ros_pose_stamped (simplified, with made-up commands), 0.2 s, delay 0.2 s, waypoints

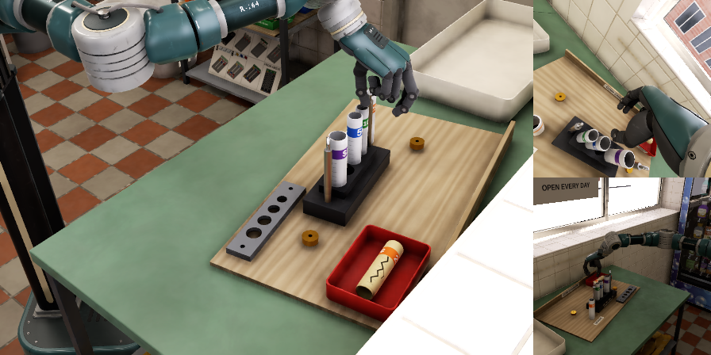R 699 -314 187, -1 -1 -100, 90 -44 0, 40, tips 15 19 124, 23 75 126, 6 74 126, -10 41 66, -21 39 59. Base. Camera 530 -1220 748, -3 79 -61, 100 -1 -5
pose: {position: {x: 0.6986, y: -0.3141, z: 0.1871}, orientation: {x: 0.849, y: 0.529, z: -0.007, w: 0.002}}
gripper: {position: 0.0400}
thumb: {thumb_x: 0.0148, thumb_y: 0.0193, thumb_z: 0.1243}
index: {index_x: 0.0234, index_y: 0.0745, index_z: 0.1256}
middle: {middle_x: 0.0064, middle_y: 0.0742, middle_z: 0.1256}
ring: {ring_x: -0.0097, ring_y: 0.0407, ring_z: 0.0660}
little: {little_x: -0.0211, little_y: 0.0390, little_z: 0.0595}
base: {forward: 0.0000, left: 0.0000, turn_left: 0.000}

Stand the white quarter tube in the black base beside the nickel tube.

pose: {position: {x: 0.6996, y: -0.2141, z: 0.1971}, orientation: {x: 0.847, y: 0.531, z: -0.007, w: 0.001}}
gripper: {position: 0.0389}
thumb: {thumb_x: 0.0150, thumb_y: 0.0200, thumb_z: 0.1243}
index: {index_x: 0.0234, index_y: 0.0746, index_z: 0.1256}
middle: {middle_x: 0.0064, middle_y: 0.0741, middle_z: 0.1256}
ring: {ring_x: -0.0097, ring_y: 0.0409, ring_z: 0.0654}
little: {little_x: -0.0209, little_y: 0.0389, little_z: 0.0595}
base: {forward: -0.0002, left: 0.0001, turn_left: -0.001}
